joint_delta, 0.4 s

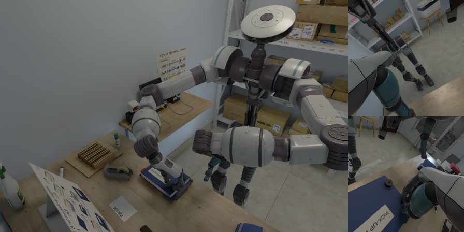R joints 75 35 -76 85 105 -74 -70, 646 -50 87, 0 0 -100, -38 92 0, 13, tips 21 42 152, 34 76 154, 9 75 154. L joints 98 36 -102 106 -59 91 69, 476 84 159, -1 0 -100, 100 3 -1, 119, tips 21 38 137, 30 -152 137, 6 -153 139. Torso joints 559. Base. Camera 1176 430 916, -63 -57 -52, -67 74 1

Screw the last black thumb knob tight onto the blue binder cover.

R497494499493497504506487t502527490i497485495m499486494 L500500500499500501499500t500500499i500499500m500499500 B500500500
